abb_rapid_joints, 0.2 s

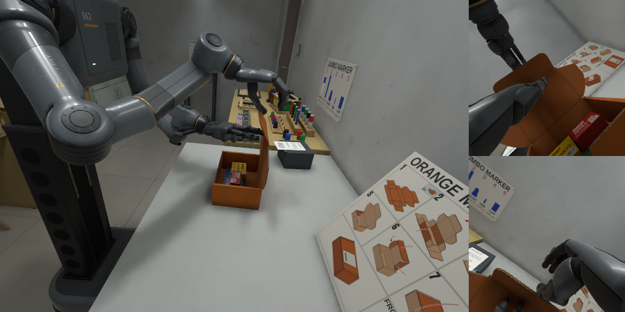R joints 35 37 -45 117 -2 -79 65, 620 -89 1082, 43 -1 -90, 90 -4 43, 31, tips 17 25 123, 26 72 124, 6 73 124, -15 73 121. L joints 6 12 -51 95 -57 -36 74, 539 -74 919, 62 -20 -76, -72 24 -65, 26, tips 58 -103 74, 33 -139 102, 6 -152 102, -21 -140 103. Torso joints 716. Base. Camera 518 -720 1249, 2 88 -47, 100 2 8
T_ROB_R: MoveAbsJ [35.1,37.5,-44.8,117.1,-2.4,-79.4,64.9], vmax, fine, tool0;
T_ROB_R: g_MoveTo 30.9;
T_ROB_R: Set_thumb [16.9,25.3,122.7];
T_ROB_R: Set_index [25.9,72.5,124.5];
T_ROB_R: Set_middle [5.6,72.9,124.5];
T_ROB_R: Set_ring [-14.9,73.4,121.0];
T_ROB_L: MoveAbsJ [6.3,12.2,-51.1,95.0,-57.0,-36.5,73.5], vmax, fine, tool0;
T_ROB_L: g_MoveTo 26.0;
T_ROB_L: Set_thumb [58.1,-102.9,73.6];
T_ROB_L: Set_index [32.8,-138.5,101.7];
T_ROB_L: Set_middle [5.6,-152.3,101.6];
T_ROB_L: Set_ring [-21.3,-139.6,102.7];
Set_torso [715.6];
Set_base [0.0,0.0,0.0];

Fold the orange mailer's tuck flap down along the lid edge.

T_ROB_R: MoveAbsJ [32.6,38.1,-46.2,119.1,-4.7,-79.7,66.1], vmax, fine, tool0;
T_ROB_R: g_MoveTo 39.9;
T_ROB_R: Set_thumb [16.8,15.8,123.8];
T_ROB_R: Set_index [26.4,72.9,124.5];
T_ROB_R: Set_middle [5.6,73.0,124.5];
T_ROB_R: Set_ring [-15.4,73.2,121.0];
T_ROB_L: MoveAbsJ [6.6,12.2,-51.1,95.1,-55.8,-36.8,72.7], vmax, fine, tool0;
T_ROB_L: g_MoveTo 27.4;
T_ROB_L: Set_thumb [58.4,-103.0,74.0];
T_ROB_L: Set_index [33.0,-143.1,96.0];
T_ROB_L: Set_middle [5.6,-153.0,100.9];
T_ROB_L: Set_ring [-21.5,-144.3,96.9];
